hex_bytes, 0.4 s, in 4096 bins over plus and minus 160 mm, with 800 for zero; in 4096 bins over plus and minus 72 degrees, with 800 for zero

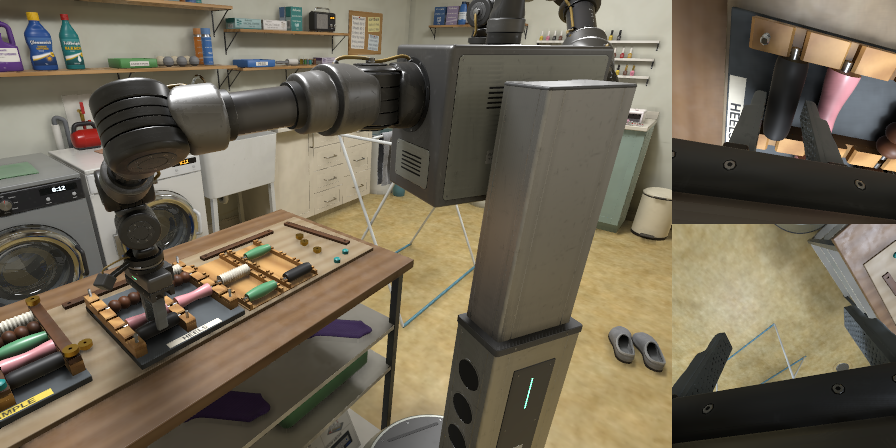R 379 129 1166, 0 100 0, -93 0 -36, 110. L -363 516 693, 0 100 0, -75 0 67, 35. Base. Camera 582, 0 40 92, 100 -1 0

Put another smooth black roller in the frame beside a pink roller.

8008008008008008000006087C769A8008008009A2800800800
